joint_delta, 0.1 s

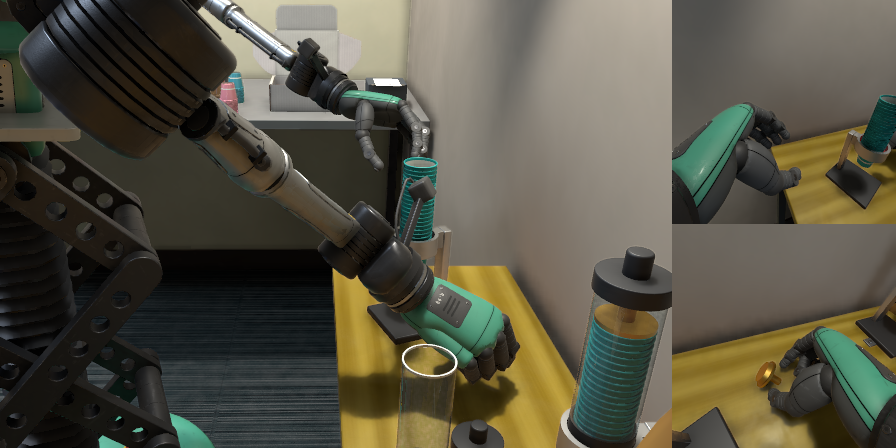R joints 35 69 -77 99 -5 -47 152, 471 -376 26, 45 27 -85, 52 -85 0, 19, tips 15 22 124, 16 70 126, 6 44 74, -10 40 66, -21 39 60. L joints 73 35 -101 94 -5 -7 122, 503 -72 172, -5 -70 -72, -90 34 -28, 41, tips 15 -19 124, 21 -75 125, 4 -75 125, -12 -76 122, -27 -78 109. Torso joints 282. Camera 75 -888 456, 35 85 -39, 93 -37 1

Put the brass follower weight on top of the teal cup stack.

R499475501472494502500495t500504500i500497500l500500500 L500500500500500500500499t500501500i500500500m500499500r500500500l500500500
